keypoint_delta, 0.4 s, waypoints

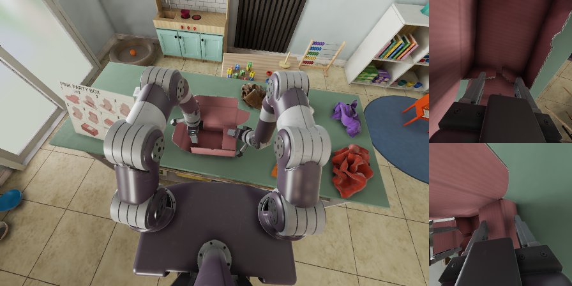R 109 759 458, -36 73 57, 87 49 -8, 58. L -101 762 454, -1 100 1, -6 1 -100, 64. Base. Head 3 62. Camera 841, 0 88 47, 100 0 0

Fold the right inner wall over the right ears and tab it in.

R475511503545540495547501495 L499506499500499493500500502 B500500500 E499500
